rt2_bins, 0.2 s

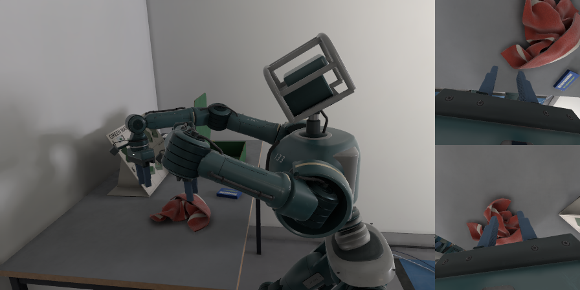R 585 -67 140, -6 6 -100, 76 -64 -8, 38. L 396 3 136, -1 -9 -100, -6 -99 9, 38. Base. Camera 124 942 600, 18 -94 -30, -98 -17 -5

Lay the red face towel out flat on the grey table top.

0 128 128 128 128 128 128 168 128 128 128 128 128 128 167 128 128 128
